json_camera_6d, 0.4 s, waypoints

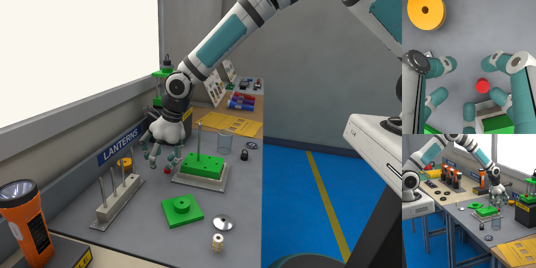R -130 78 692, -31 83 46, 95 27 14, 59, tips 0 -38 147, 36 -12 146, 22 31 147, -22 31 147, -36 -11 147. Camera 428, 5 -90 -43
{"arm": {"position": [-0.130, 0.078, 0.692], "rotation": [0.012, -0.480, 0.877, 0.952, 0.273, 0.136], "gripper": 0.059, "thumb": [0.000, -0.038, 0.147], "index": [0.036, -0.012, 0.146], "middle": [0.022, 0.031, 0.147], "ring": [-0.022, 0.031, 0.147], "little": [-0.036, -0.011, 0.147]}}

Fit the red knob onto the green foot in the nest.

{"arm": {"position": [-0.130, 0.092, 0.699], "rotation": [0.004, -0.438, 0.899, 0.997, 0.074, 0.032], "gripper": 0.060, "thumb": [0.000, -0.038, 0.147], "index": [0.035, -0.012, 0.146], "middle": [0.022, 0.031, 0.147], "ring": [-0.022, 0.031, 0.147], "little": [-0.036, -0.011, 0.147]}}
